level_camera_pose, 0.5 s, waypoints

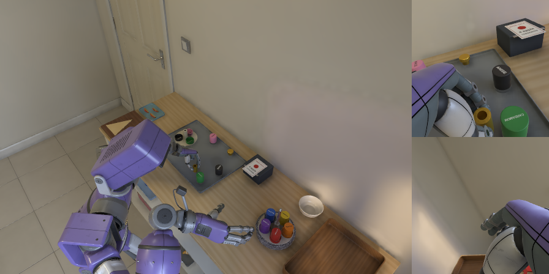R 71 808 487, 66 49 57, 67 -4 -74, 96, tips 15 -12 123, 21 106 124, 4 106 125, -13 107 122. L -84 1245 1064, 24 92 -29, -76 0 -65, 16, tips 14 -30 125, 24 -61 126, 7 -61 125, -10 -41 58. Base. Camera 1324, -1 69 72, 100 2 0
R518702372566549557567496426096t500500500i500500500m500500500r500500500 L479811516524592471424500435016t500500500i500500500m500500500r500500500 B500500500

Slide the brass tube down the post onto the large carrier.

R518702372566549557567497426096 L505797512525592470423500436001t502484496i499509497m499506498r500500499
